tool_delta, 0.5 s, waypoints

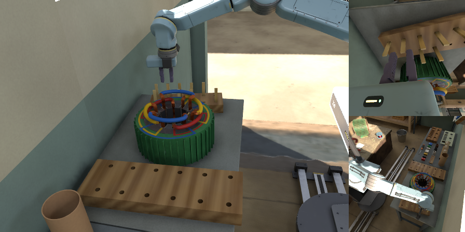R -51 452 948, 0 100 0, 100 0 -9, 22. Base. Camera 561, -4 55 84, 100 8 0

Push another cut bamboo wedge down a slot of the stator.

R501495516500500498500 B500500500
